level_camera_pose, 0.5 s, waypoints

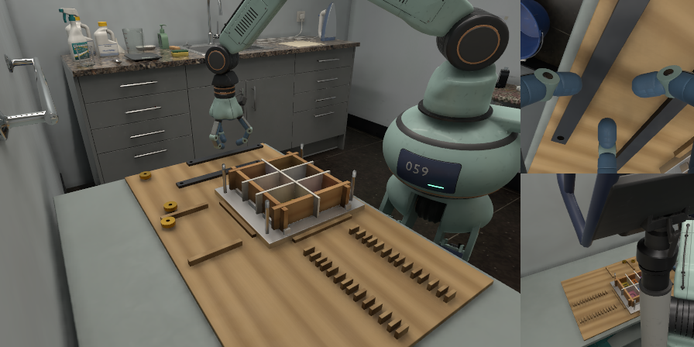R -99 397 946, 1 100 -1, 49 -1 -87, 46, tips 0 -32 135, 27 16 133, -26 15 133. Base. Camera 446, 0 46 89, 100 1 0
R475599486501600499549499413046t500500500i500500500m500500500 B500500500

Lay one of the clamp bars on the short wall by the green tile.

R474602488500600500552500415042t500500497m499500500
